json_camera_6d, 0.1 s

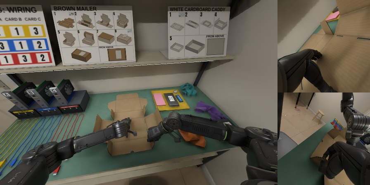R 83 290 554, -1 76 65, -99 9 -12, 0, tips 15 30 90, 16 42 91, 5 37 56, -8 33 50, -18 33 45. L -73 256 659, 0 74 67, -11 66 -74, 81, tips 13 19 98, 17 -98 100, 4 -98 100, -11 -99 97, -24 -96 80. Base. Head -8 40. Camera 630, 0 -76 -65
{"right": {"position": [0.083, 0.290, 0.554], "rotation": [0.151, 0.640, -0.754, -0.989, 0.093, -0.118], "gripper": 0.000, "thumb": [0.015, 0.030, 0.090], "index": [0.016, 0.042, 0.091], "middle": [0.005, 0.037, 0.056], "ring": [-0.008, 0.033, 0.050], "little": [-0.018, 0.033, 0.045]}, "left": {"position": [-0.073, 0.256, 0.659], "rotation": [0.993, 0.076, -0.085, -0.114, 0.663, -0.740], "gripper": 0.081, "thumb": [0.013, 0.019, 0.098], "index": [0.017, -0.098, 0.100], "middle": [0.004, -0.098, 0.100], "ring": [-0.011, -0.099, 0.097], "little": [-0.024, -0.096, 0.080]}, "base": [0.000, 0.000, 0.000], "head": [-0.145, 0.703]}

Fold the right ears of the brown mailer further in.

{"right": {"position": [0.075, 0.266, 0.565], "rotation": [0.149, 0.639, -0.754, -0.989, 0.094, -0.115], "gripper": 0.000, "thumb": [0.018, 0.052, 0.076], "index": [0.020, 0.024, 0.075], "middle": [0.005, 0.037, 0.055], "ring": [-0.008, 0.033, 0.049], "little": [-0.018, 0.034, 0.044]}, "left": {"position": [-0.073, 0.263, 0.665], "rotation": [0.994, 0.071, -0.082, -0.108, 0.668, -0.736], "gripper": 0.081, "thumb": [0.017, 0.008, 0.103], "index": [0.018, -0.098, 0.099], "middle": [0.003, -0.090, 0.103], "ring": [-0.011, -0.099, 0.097], "little": [-0.024, -0.096, 0.079]}, "base": [0.000, 0.000, 0.000], "head": [-0.145, 0.703]}
